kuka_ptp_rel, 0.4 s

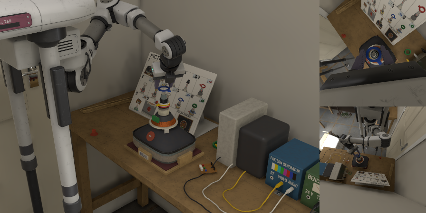R joints -35 114 86 132 82 109 -159, 584 -81 1055, 25 50 -83, 90 -44 1, 44. Torso joints 680. Base. Camera -332 -1087 1635, 60 67 -44, 75 -67 0

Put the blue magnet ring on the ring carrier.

PTP_REL {A1 1.52, A2 -1.74, A3 4.66, A4 0.77, A5 3.17, A6 -1.88, A7 -2.58}
GRIP(40.9)
